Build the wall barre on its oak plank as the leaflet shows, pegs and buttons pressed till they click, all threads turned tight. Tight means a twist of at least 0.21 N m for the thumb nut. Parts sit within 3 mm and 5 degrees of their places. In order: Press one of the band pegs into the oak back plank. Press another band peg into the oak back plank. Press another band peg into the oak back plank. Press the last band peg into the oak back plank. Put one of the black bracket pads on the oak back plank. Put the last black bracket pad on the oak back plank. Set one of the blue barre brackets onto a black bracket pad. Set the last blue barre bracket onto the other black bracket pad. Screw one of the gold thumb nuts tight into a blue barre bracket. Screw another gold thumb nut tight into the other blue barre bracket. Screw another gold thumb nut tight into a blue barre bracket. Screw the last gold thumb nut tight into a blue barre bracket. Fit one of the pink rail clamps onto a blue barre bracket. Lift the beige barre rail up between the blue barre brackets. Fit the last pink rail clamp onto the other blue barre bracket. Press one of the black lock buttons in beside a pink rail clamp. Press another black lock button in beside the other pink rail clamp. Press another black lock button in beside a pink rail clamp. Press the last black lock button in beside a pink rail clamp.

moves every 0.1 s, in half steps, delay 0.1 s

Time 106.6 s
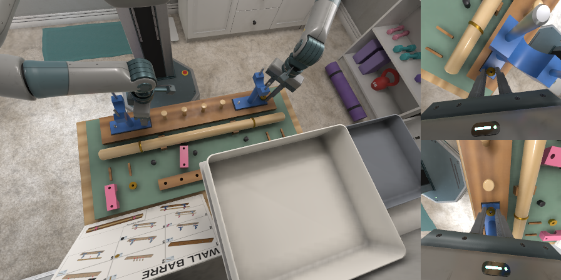C572 R456683326483598495505496400026e387593312 L579683358483599495417488554028e614597441

hold
hold
R497500503500506500500 L499498501500506500500
R497500503493544498500e503500500 L499498501493542498500e500494494
R497500503486588497500 L499498501486584497500
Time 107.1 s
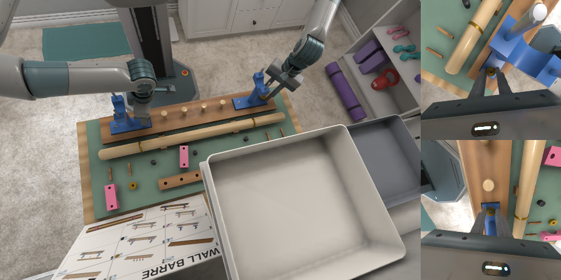C572 R456683326483598496500496400026e387593312 L579683358483599496419489558028e614597441

R497500503478626494500 L497498500479618495500
R497498503475644494500 L497498500478636494500
R497498503472650493500 L497498500475642494500
R499500501473652495500 L496498501475644494500
